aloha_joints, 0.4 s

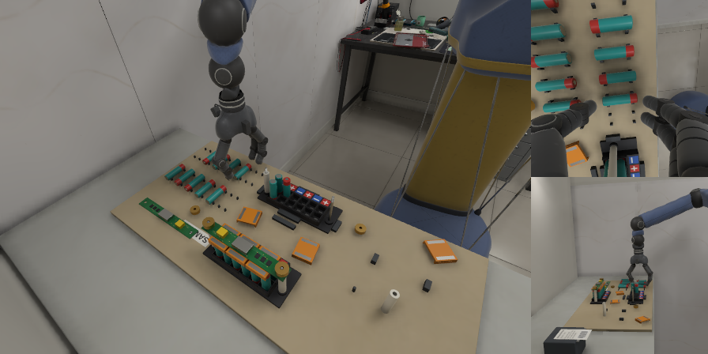R joints 106 70 -124 93 -71 5 -50, 678 -658 54, -2 1 -100, -95 31 2, 75, tips 0 -50 177, 15 48 178, -15 48 178. Torso joints 711. Base. Camera 1147 -312 529, -64 -37 -67, -46 88 -5
[1.846, 1.224, -2.165, 1.619, -1.243, 0.086, -0.871, 0.49, 0.000, -0.050, 0.177, 0.015, 0.048, 0.178, -0.015, 0.048, 0.178, 0.711, 0.000, 0.000, 0.000]

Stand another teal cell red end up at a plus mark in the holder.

[1.820, 1.207, -2.185, 1.601, -1.207, 0.092, -0.879, 0.49, 0.000, -0.050, 0.177, 0.015, 0.048, 0.178, -0.015, 0.048, 0.178, 0.714, 0.000, 0.000, 0.000]
